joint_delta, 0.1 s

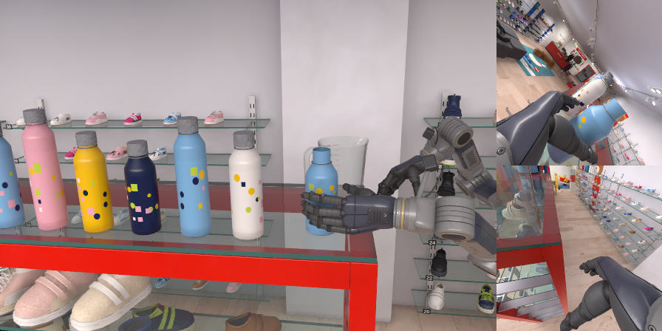R joints 75 94 -38 114 91 -103 82, 406 -269 1429, 18 46 -87, 84 -53 -11, 96, tips 15 -12 123, 21 106 124, 4 106 125, -13 107 122, -28 104 102. L joints -59 88 55 106 -27 -65 38, 594 72 1571, 68 -73 0, -73 -68 0, 96, tips 15 8 124, 21 -102 125, 4 -104 125, -12 -103 122, -28 -101 103. Torso joints 791. Camera 581 937 1888, 19 -94 -28, -98 -19 -4

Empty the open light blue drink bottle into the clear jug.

R499501500500500500501500 L497493502459493543525490t500494500i500508500m500507500r500507500l500504502
